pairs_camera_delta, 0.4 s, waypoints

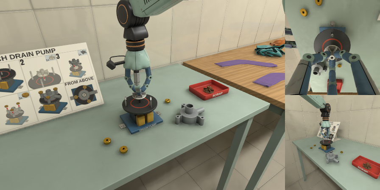R -14 -19 589, 5 86 51, 3 -51 86, 11, tips 0 -14 145, 11 6 145, -12 6 145. Camera 422, -5 -86 -51

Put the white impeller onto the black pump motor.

position x=+0 y=+6 z=+3 rotation rx=+0.1 ry=-0.1 rz=-0.1 grip=-11 thumb thumb_x=+0 thumb_y=+10 thumb_z=-5 index index_x=-14 index_y=-7 index_z=-8 middle middle_x=+13 middle_y=-7 middle_z=-8
